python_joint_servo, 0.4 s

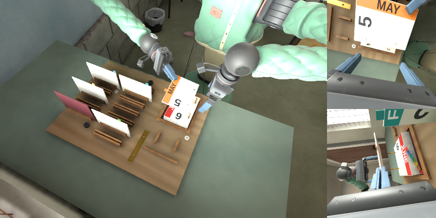R joints 102 51 -111 132 -29 -17 22, 649 22 969, 42 90 -10, 7 -14 -99, 3. L joints 120 53 -109 120 -69 72 -16, 660 174 979, 5 -23 -97, -98 -19 0, 110. Torso joints 498. Base. Camera 1087 260 1530, -45 -29 -85, -57 82 2
right.servo_j([1.777, 0.883, -1.930, 2.304, -0.504, -0.301, 0.382])
right.gripper.move(0.003)
left.servo_j([2.087, 0.920, -1.906, 2.089, -1.205, 1.262, -0.283])
left.gripper.move(0.110)
torso.move(0.498)
base.move(0.000, 0.000, 0.000)

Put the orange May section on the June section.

right.servo_j([1.709, 0.833, -1.923, 2.305, -0.491, -0.405, 0.381])
right.gripper.move(0.000)
left.servo_j([2.088, 0.921, -1.905, 2.091, -1.205, 1.261, -0.281])
base.move(0.000, 0.000, -0.001)
